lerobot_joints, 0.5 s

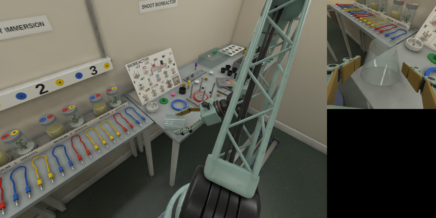R joints 69 50 136 73 53 -7, 420 -304 52, 61 55 -57, 67 -75 0, 129. Torso joints 155. Base. Camera 41 155 738, 54 -48 -69, -67 -74 0
{"j1.pos": 69.4, "j2.pos": 49.7, "j3.pos": 136.1, "j4.pos": 72.9, "j5.pos": 53.2, "j6.pos": -6.9, "grip.pos": 73, "t1.pos": 154.5, "forward.pos": 0.0, "left.pos": 0.0, "turn_left.pos": 0.0}

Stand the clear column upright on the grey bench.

{"j1.pos": 69.4, "j2.pos": 49.7, "j3.pos": 136.1, "j4.pos": 72.9, "j5.pos": 53.2, "j6.pos": -6.9, "grip.pos": 54, "t1.pos": 154.5, "forward.pos": 0.0, "left.pos": 0.1, "turn_left.pos": 0.0}
